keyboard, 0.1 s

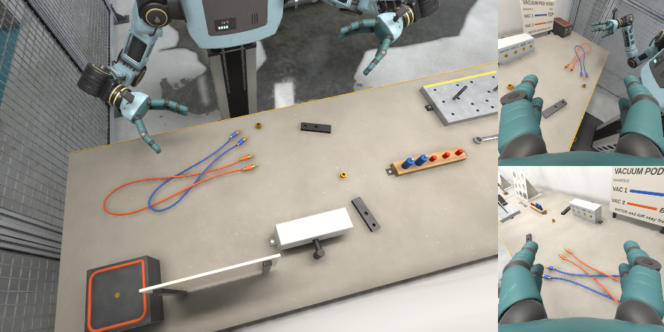R -239 596 417, 81 43 -41, -52 18 -84, 112, tips 19 -66 131, 19 66 131, -19 66 131, -19 -66 131. L 292 544 642, -82 35 -45, -56 -34 76, 112, tips 19 66 131, 19 -66 131, -19 -66 131, -19 66 131. Base. Camera 828, -3 89 45, 100 3 0

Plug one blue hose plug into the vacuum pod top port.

R> d8 f4 s1 q3 j1 x7 thumb 0 11 0 index 0 -10 0 middle 0 -10 0 ring 0 10 0
